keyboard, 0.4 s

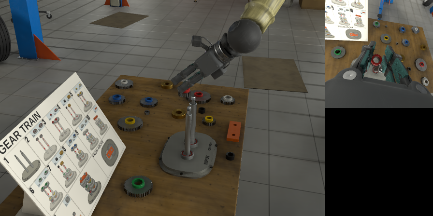R 65 432 957, -64 70 33, 46 1 89, 28. Base. Camera 688, 0 48 88, 100 -1 0

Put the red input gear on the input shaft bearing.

> d15 f7 s42 q3 x11
